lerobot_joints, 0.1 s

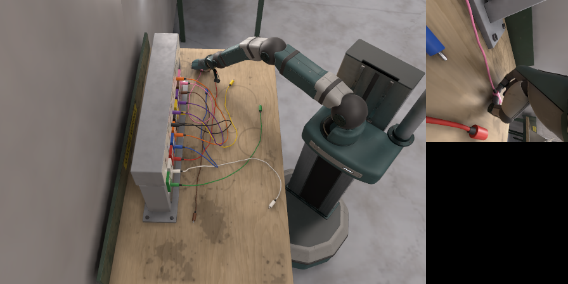R joints 95 78 59 -5 -46, -18 -752 0, -45 -26 -85, 50 -87 0, 2, tips 18 33 106, 19 58 107, 7 43 69. Torso joints 703. Base. Camera 906 157 1340, -40 -36 -84, -67 74 0
{"j1.pos": 94.9, "j2.pos": 78.2, "j3.pos": 59.1, "j4.pos": -4.6, "j5.pos": -45.5, "grip.pos": 2, "thumb_x.pos": 17.8, "thumb_y.pos": 33.5, "thumb_z.pos": 105.9, "index_x.pos": 18.6, "index_y.pos": 58.0, "index_z.pos": 107.3, "middle_x.pos": 6.7, "middle_y.pos": 43.2, "middle_z.pos": 69.3, "t1.pos": 703.2, "forward.pos": 0.0, "left.pos": 0.0, "turn_left.pos": 0.0}

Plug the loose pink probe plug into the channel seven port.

{"j1.pos": 95.0, "j2.pos": 77.5, "j3.pos": 59.9, "j4.pos": -4.5, "j5.pos": -45.7, "grip.pos": 0, "thumb_x.pos": 18.7, "thumb_y.pos": 43.0, "thumb_z.pos": 101.0, "index_x.pos": 20.5, "index_y.pos": 47.4, "index_z.pos": 102.3, "middle_x.pos": 6.8, "middle_y.pos": 43.2, "middle_z.pos": 66.3, "t1.pos": 703.0, "forward.pos": 0.0, "left.pos": 0.0, "turn_left.pos": 0.0}
